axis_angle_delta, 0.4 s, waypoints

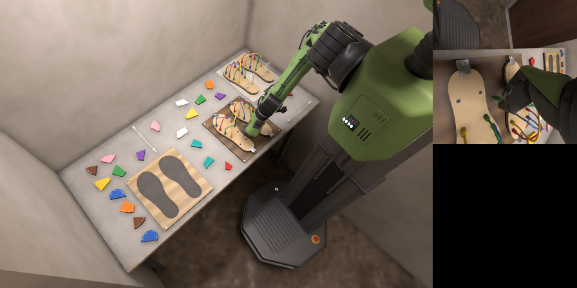R 88 -385 41, -2 -58 -81, 69 58 -43, 4, tips 15 33 124, 16 60 125, 6 43 74, -10 40 66. Base. Camera 586 109 1105, -27 -41 -87, -85 53 1

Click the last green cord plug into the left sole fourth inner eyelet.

position: 0.1 -0.2 -0.3; rotation: -0.07 -0.99 -0.09 0.1; gripper: 0.3; thumb: 0.0 0.2 0.0; index: 0.0 -0.1 0.0; middle: 0.0 0.0 0.0; ring: 0.0 0.0 0.0
base: 0.0 0.0 0.0
